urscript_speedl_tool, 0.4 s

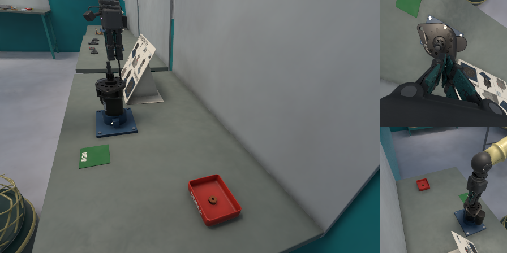R -258 195 755, 0 100 1, -51 -1 86, 4. Base. Camera 464, 5 53 84, 100 -9 0

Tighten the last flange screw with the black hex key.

speedl(in_tool([-0.001, -0.004, -0.010, -0.01, 0.01, -0.16]), a=5)
rq_move(255)
set_base([0.000, 0.000, 0.000])
